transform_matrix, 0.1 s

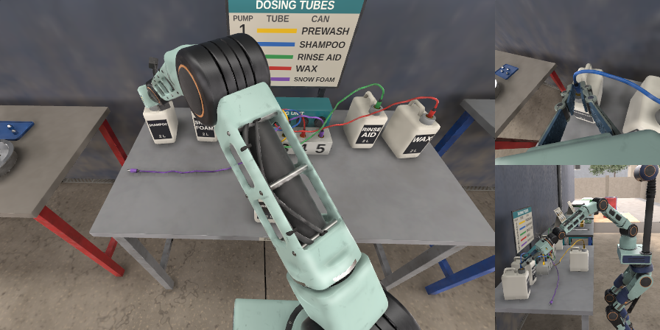R 708 495 994, 68 49 -54, 59 -81 2, 14. Base. Camera -3 136 1451, 66 2 -75, 3 -100 0
matrix: 0.427 0.592 0.683 0.708 0.335 -0.806 0.489 0.495 0.840 0.020 -0.543 0.994; gripper: 0.014
base: 0.000 0.000 0.000

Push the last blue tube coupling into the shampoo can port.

matrix: 0.435 0.593 0.678 0.707 0.340 -0.805 0.486 0.495 0.833 0.019 -0.552 0.975; gripper: 0.000
